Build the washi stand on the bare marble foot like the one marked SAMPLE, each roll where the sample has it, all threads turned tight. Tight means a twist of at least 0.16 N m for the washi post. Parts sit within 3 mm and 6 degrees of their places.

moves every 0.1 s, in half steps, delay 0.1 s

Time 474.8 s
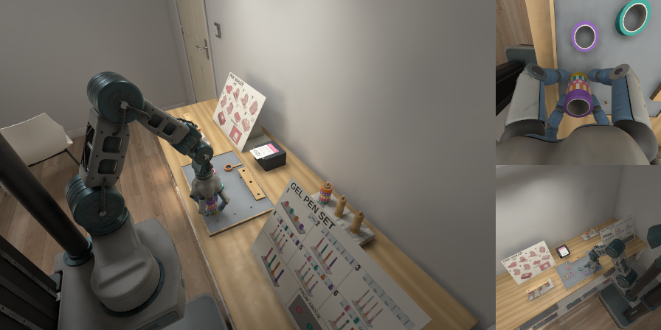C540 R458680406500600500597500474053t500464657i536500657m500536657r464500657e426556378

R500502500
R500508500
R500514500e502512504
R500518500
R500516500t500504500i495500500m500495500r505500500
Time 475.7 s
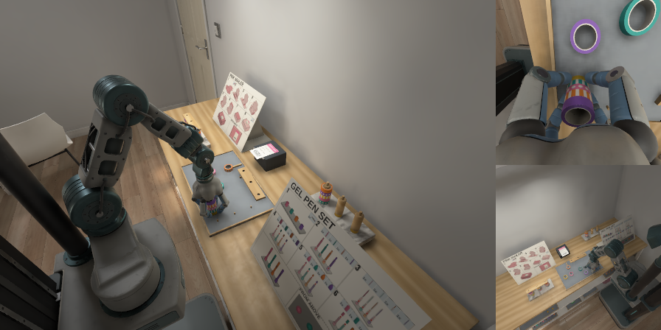C540 R458684406500600500597500474040t500470657i529500657m500530657r470500657e428558379

Rt500507498i489500496m500489496r511500496
Rt500506498i491500497
hold
hold
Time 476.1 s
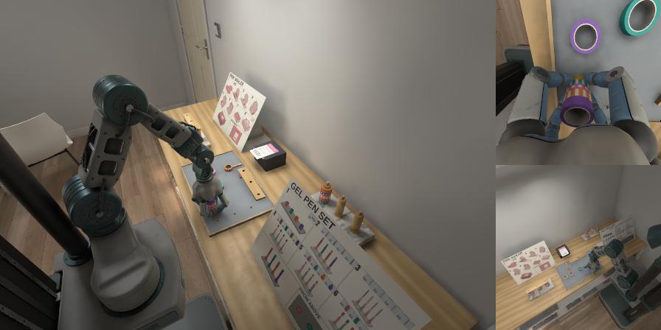C540 R458684406500600500597500474036t500472656i528500656m500527656r473500656e428558379

R500494500i491500497
R501482498
R501456498
R503432499
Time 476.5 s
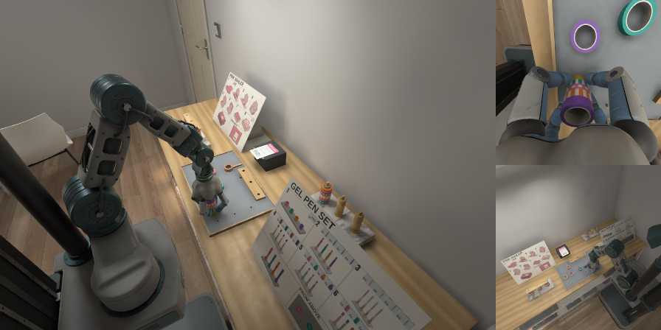C540 R458681406500600500597500474036t500472656i527500656m500527656r473500656e427558379

R510414503
R523406508
R549404514
R576404520
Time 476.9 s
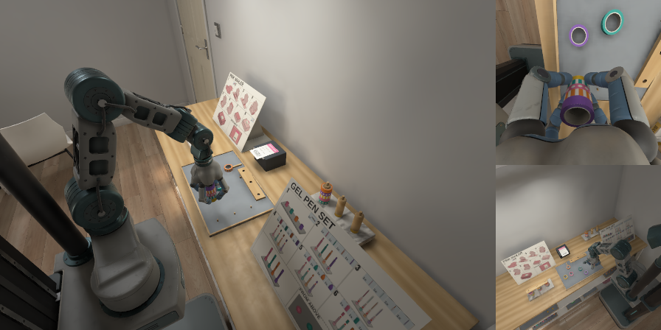C540 R461663407500600501597500474036t500472656i527500656m500527656r473500656e419552372

R596414525
R608428525499502502500
R613454521
R616478515500502500500
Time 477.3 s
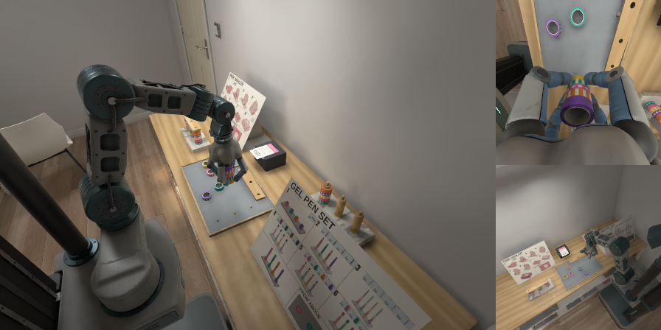C540 R480646412500600500596500473036t500472656i527500656m500527656r473500656e425551373

R615494508e583532529
R614500503501502498500e583532524
R612502497
R614502494501502498500
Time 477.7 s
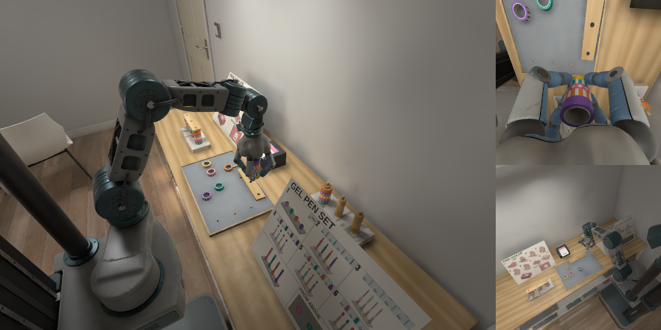C540 R503645413500600500596500473036t500472656i527500656m500527656r473500656e443556379

R614502487
R610500480501502498500
R610500473
R607500469500502500500
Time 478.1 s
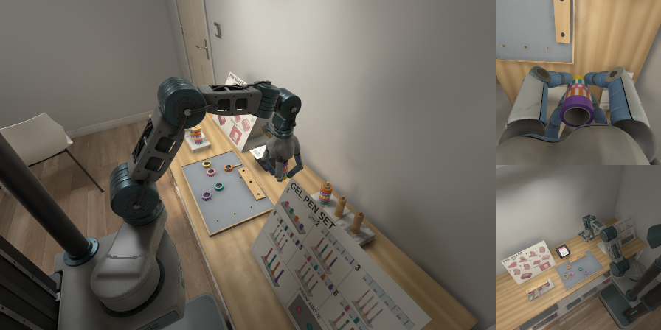C540 R524645411500600500596500472036t500472656i527500656m500527656r473500656e461562381

R604500463
R603500457501502498500
R600500449
R598500445e579542474
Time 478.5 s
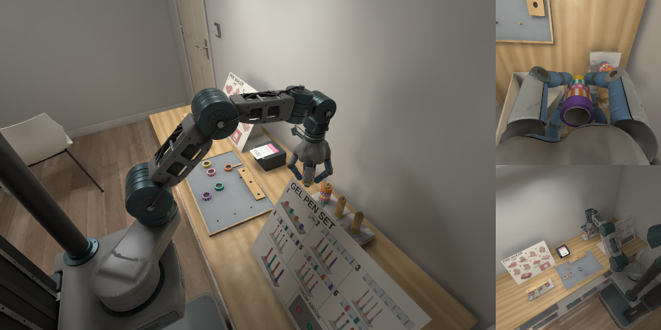C540 R548645402499600500595500470036t500472656i527500656m500527656r473500656e480569378

R596500442
R593500438500502500500
R591500434
R585506431501502498500
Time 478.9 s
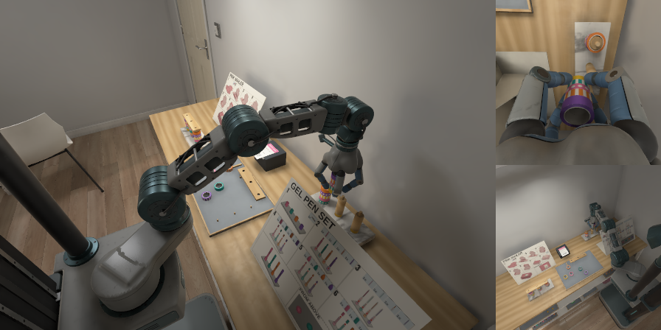C540 R568645390499600500595501469036t500472656i527500656m500527656r473500656e497577372

R572518438
R558528448
R536528465
R519520483
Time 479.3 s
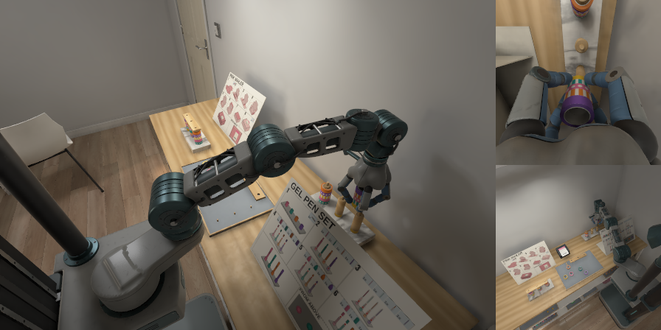C540 R582649378500600500595500469036t500472656i527500656m500527656r473500656e511585363

R505510496
R501504498
hold
R500498500
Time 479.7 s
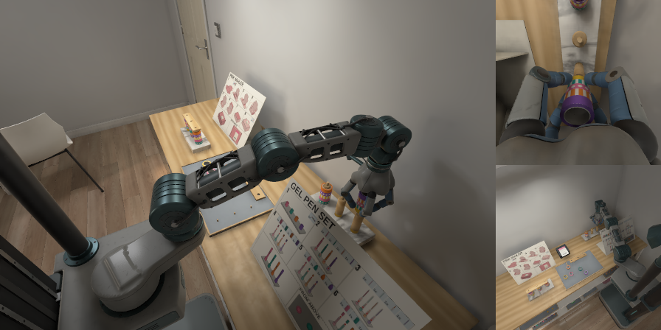C540 R583651377500600500595500469036t500472656i527500656m500527656r473500656e513587362

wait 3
R500502500
R502504501
R502508501
R502512501
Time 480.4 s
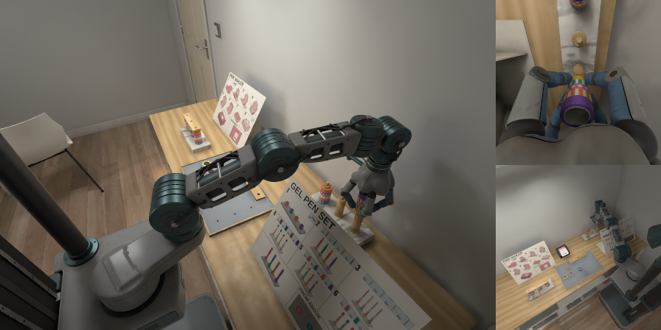C540 R584652377500600500595500469036t500472656i527500656m500527656r473500656e513587362

R500518500
R500524500
R500526500
R500526500500502500500t500504499i491501496r509501497
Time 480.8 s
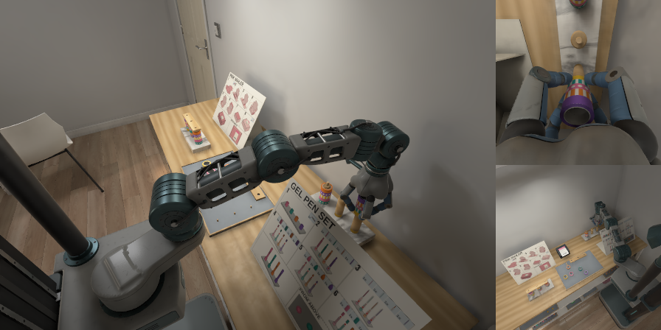C540 R584656377500600500595500469036t500472656i527500656m500527656r473500656e513589362

R500526500
R500524500e500516504
R500526500
R500530500
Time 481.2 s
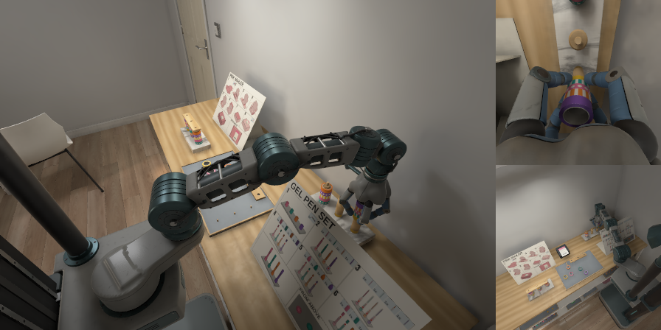C540 R584661377500600500595500468036t500472657i527500656m500527656r473500656e513591362

R500538500
R501542498
R498546499
R500546500
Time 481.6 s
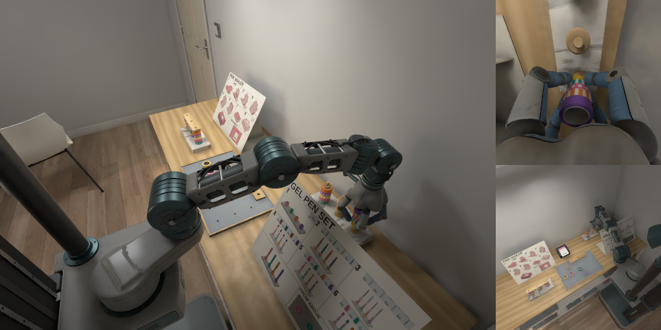C540 R584670377500600500595500468036t500472657i527500656m500527656r473500656e514594363

R500540500
R500534500
R500522500
R500512500
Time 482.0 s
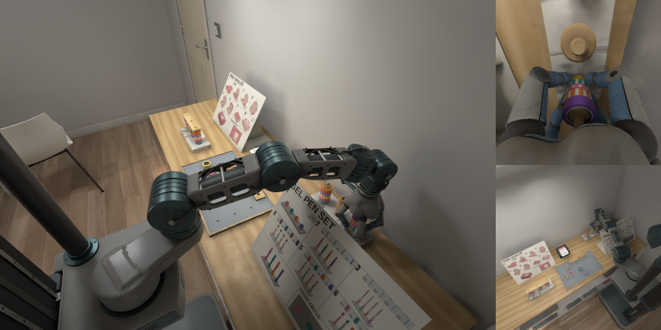C540 R584678377500600500595500468036t500472657i527500656m500527656r473500657e515597363

R500504500
hold
hold
Rt500503499i493501498m500494499r507501498
Rt500501499i498500499m500498499r502500499
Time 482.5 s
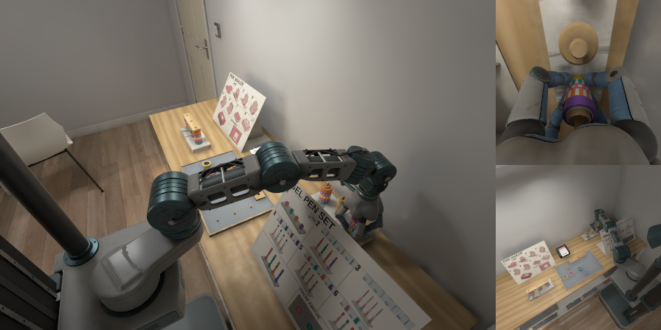C540 R584679377500600500595500468036t500472657i527500656m500527656r473500657e515598363

Rt500499500i501500500m500501500r499500500
R500498500t500497500i503500500m500503500r497500500
R500492500t500495500i505500500m500505500r495500500
R500482500t500492500i508500500m500508500r492500500
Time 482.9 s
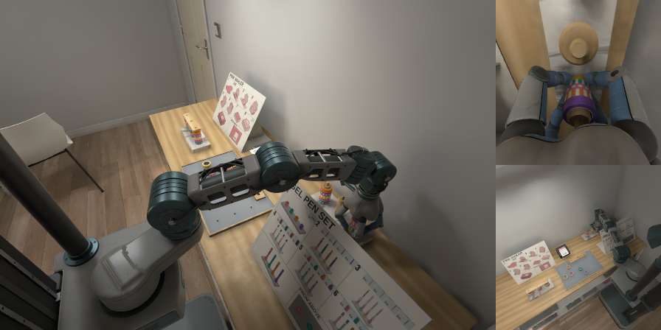C540 R584678377500600500595500468040t500470657i530500657m500529657r470500657e515598363

R500460500t500494501
R500438500i504500501m500505501
R500418500i502500501
R498410499e495474497
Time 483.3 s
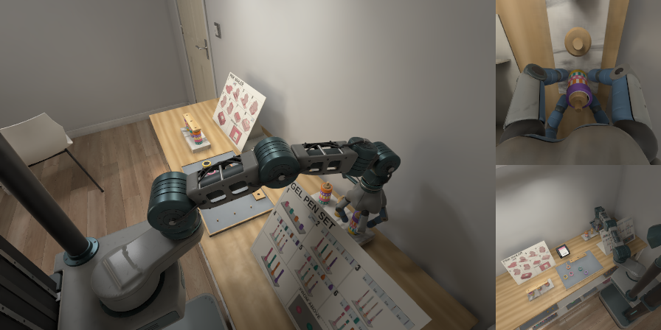C540 R584671377500600500595500468054t500463657i536500657m500536657r464500657e514594363

R496408502499498502500
R489414507499496502500
R474428517500492500500
R454448531500488500500
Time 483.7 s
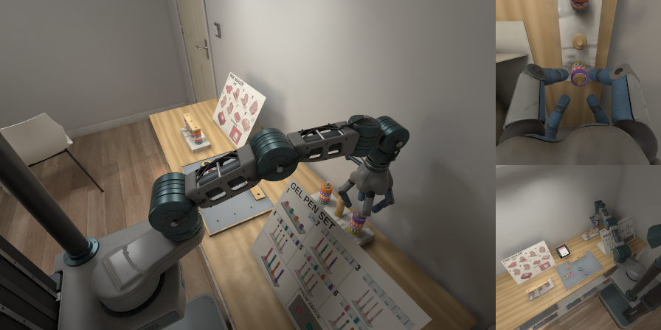C540 R583650378500600500595500470055t500463658i537500658m500537658r463500657e512588363

R433470549500482500500
R421488558499480502500
R415498560499478502500
R414500561500476500500
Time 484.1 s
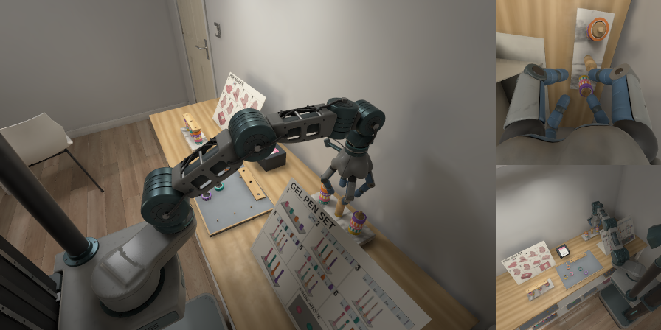C540 R568645388500600500598500482055t500463658i537500658m500537658r463500657e501578369

R413500563500476500500e425470538
R412498565500476500500
R412500565499476502500
R413500563499476502500
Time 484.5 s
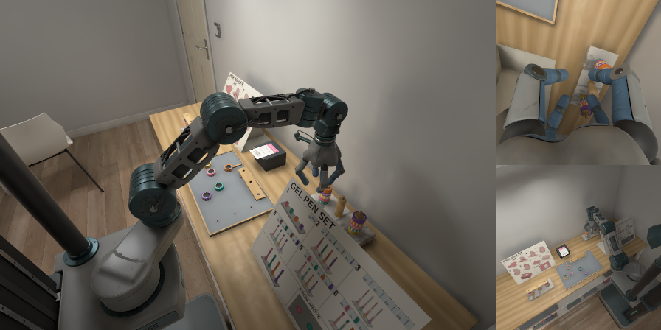C540 R550645401500600500600500500055t500463658i537500658m500537658r463500657e485571376

R414500561499478502500
R413500563500478500500
R413500563500476500500
R413500563500476500500
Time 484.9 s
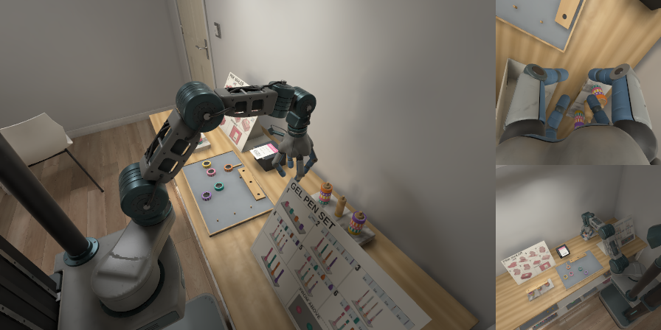C540 R532645414500600500599500516055t500463658i537500658m500537658r463500657e471565382

R411498562499476502500
R411498562499476502500t500501500i499500500m500499500e441492522
R413500563500476500500e443496523
R414502562500478500500e446498522
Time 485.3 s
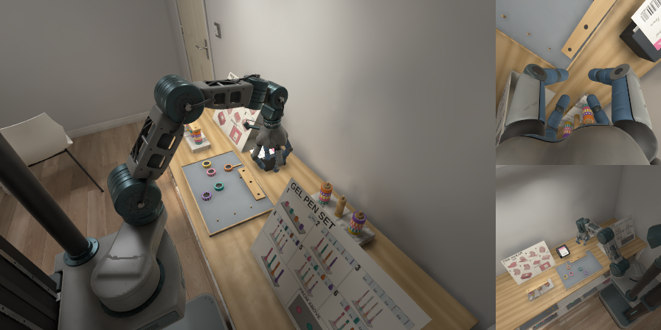C540 R514645427500600500594500533055t500463658i537500658m500537658r463500657e458562386

R414500562500478500500
R414498561500476500500
R413500563500476500500
R413500563501476503500
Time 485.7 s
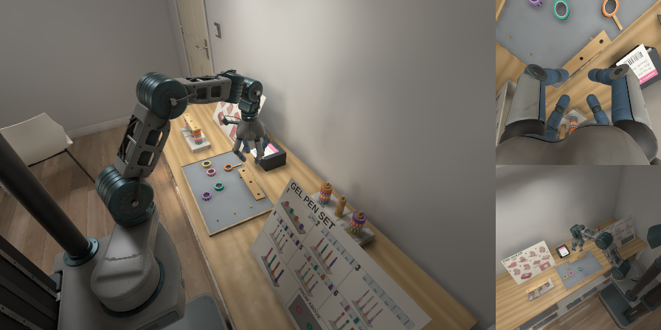C540 R496645440501600500587500549054t500464658i536500658m500536658r463500657e447562391

R413500563501476503500
R413502563500476500500
R411514562500476500500
R411528562500476500500
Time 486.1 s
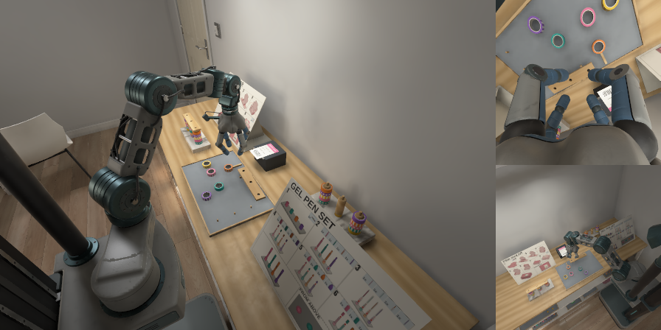C540 R478646453500600500578500563054t500464658i536500658m500536658r463500657e439562396

R414548562502476501500
R415564564502476501500e466538543
R414576562500478500500
R416578558500478500500
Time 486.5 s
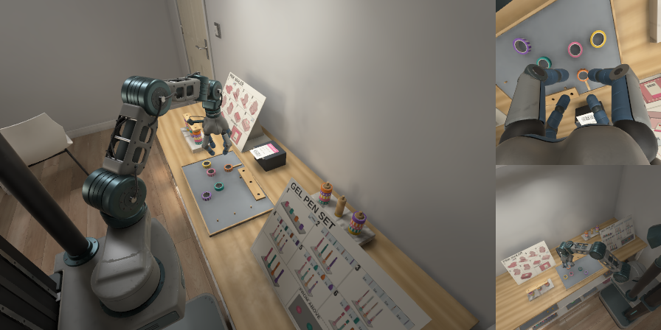C540 R460656466500600499566501575054t500464658i536500658m500536658r463500657e432567403

R427568551502480501500
R442556541502484501500
R465536526503490499500
R483518513
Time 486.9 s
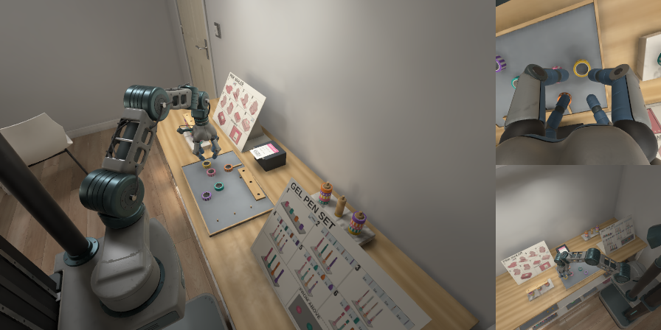C540 R446670476500600499555501583054t500464658i536500658m500536658r463500657e427576412

R495504504
hold
R500500500
hold
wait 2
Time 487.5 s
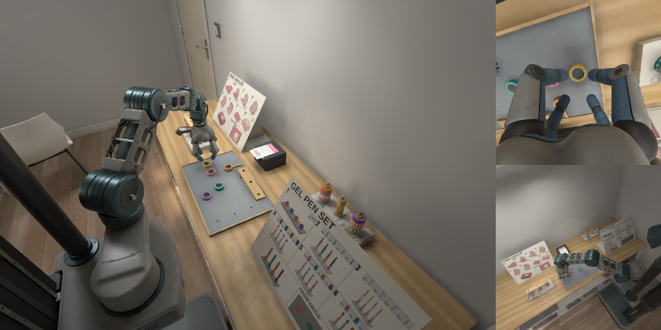C540 R445671477500600500555500584054t500464658i536500658m500536658r463500657e426577414

hold
R498502499
R495506497
R491512495
R491518495
R495528497
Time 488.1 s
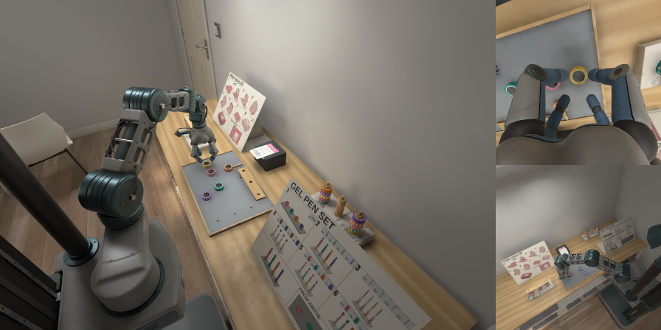C540 R444673477500600500555500584054t500464658i536500658m500536658r463500657e425577414

R498536499
R498540499
R500538500
R500530500
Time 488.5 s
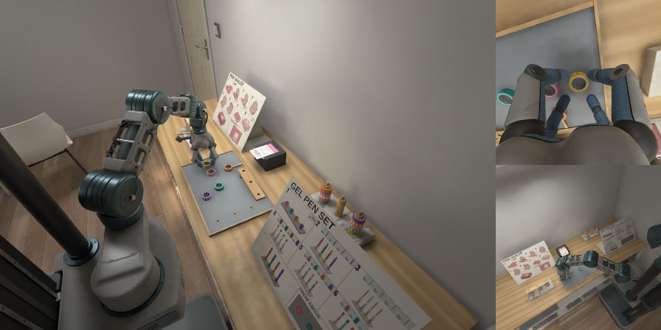C540 R443680476500600500555500584054t500464658i536500658m500536658r463500657e425580415

R500516500t500506500i494500500m500494500r505500501
R501506498500498500500t500511500i489500500m500489500r511500501
Rt500505500i493500500m500493500r511500500
Rt500505500i495500500m500495500r506500500
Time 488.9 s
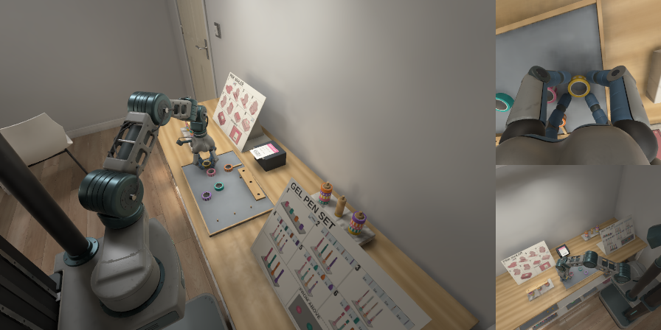C540 R443684476500600500554500584040t500471658i530500658m500530658r469500658e425582416

Rt500502499i498500499m500497499r502500499
R500500500t500505498i493500497m500493497r506500497
Rt500507498i490500496m500490496r510500496
Rt500506498i490500496m500490496
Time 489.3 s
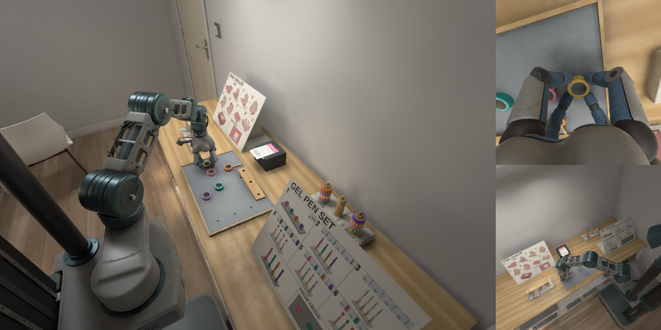C540 R443684476500600500554500584037t500473657i528500657m500528657r472500657e426582416

hold
Rm500490496
R500494500t500506497i490500496r509500496
R500488500
R502472497
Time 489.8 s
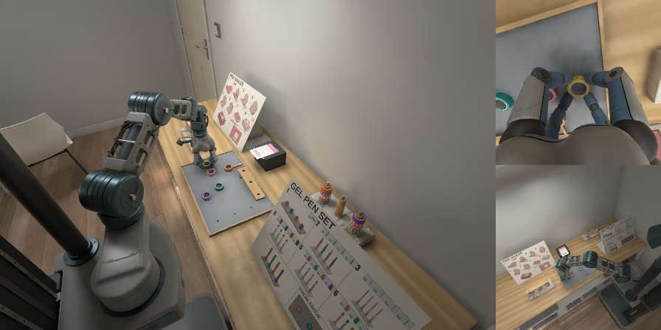C540 R443683476500600500554500584036t500473657i528500657m500528657r473500657e426582416

R507450492500502500500
R517442478500504500500
R530452460499504502500e505462464
R540470447499506502500
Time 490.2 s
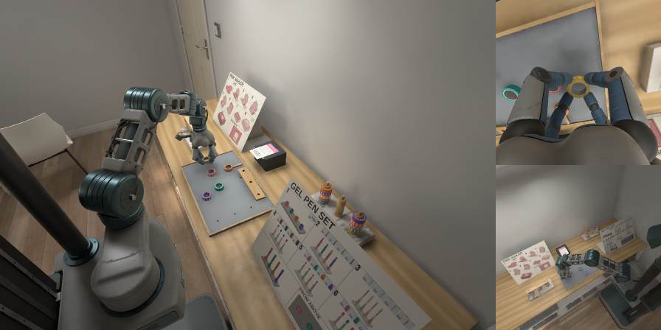C540 R444675474500600500555500583036t500473657i528500657m500528657r473500657e426576413

R542486443500506500500
R536496454
R524500470498502499500
R512500486
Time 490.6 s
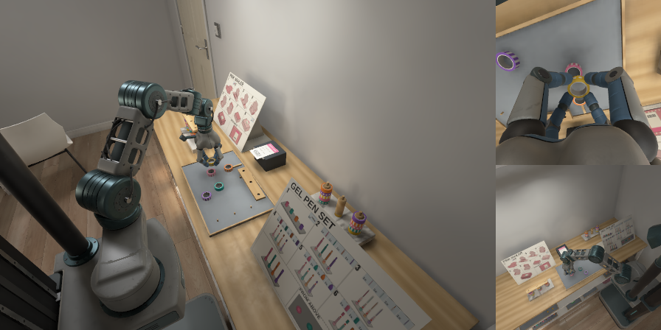C540 R452671464500600500558500582036t500473657i528500657m500528657r473500657e428570406

hold
hold
hold
hold
hold
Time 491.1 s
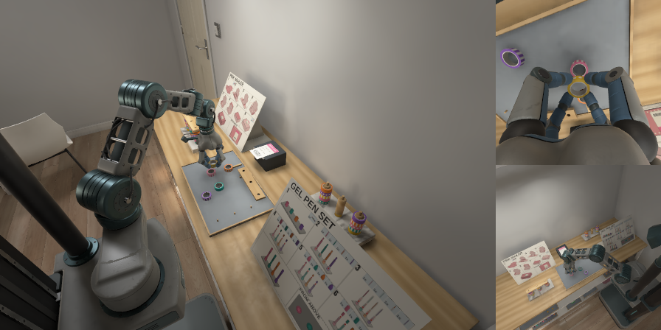C540 R454671462500600500558500581036t500473657i528500657m500528657r473500657e428569405

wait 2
R494504499
R488508498500496500500
R480514498500494500500
R480520498500492500500
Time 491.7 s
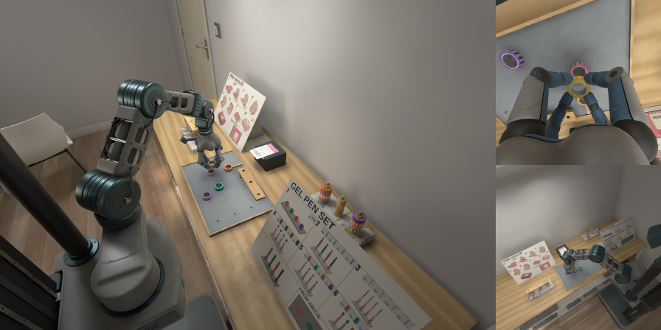C540 R452672462500600500557500582036t500473657i528500657m500528657r473500657e428570405

R488530498
R496534500
R500528500
R500518500t500504499i492501497m500492497r507501498
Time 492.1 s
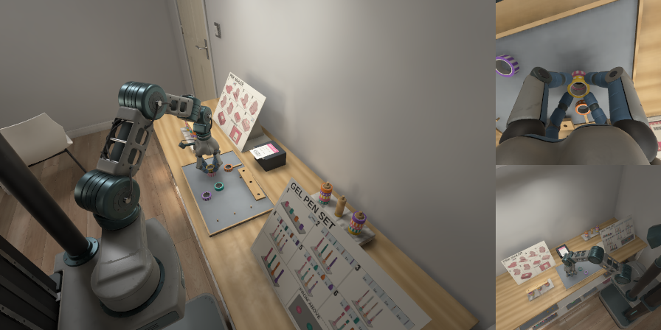C540 R450678462500600500555500584036t500473657i528500657m500528657r473500657e427571407

R500508500t500501499i497500499m500497499r502500499
Rt500499500i501500500m500501500r499500500
Rt500497500i503500500m500503500r497500500
R501500498t500495500i505500500m500505500r495500500
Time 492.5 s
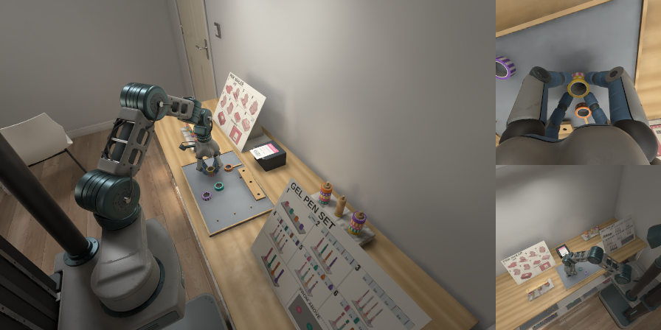C540 R450680462500600500555500584038t500472657i529500657m500529657r471500657e427573408

Rt500492500i508500500m500508500r492500500
Rt500494500i506500500m500506500r494500500
hold
Rm500501500
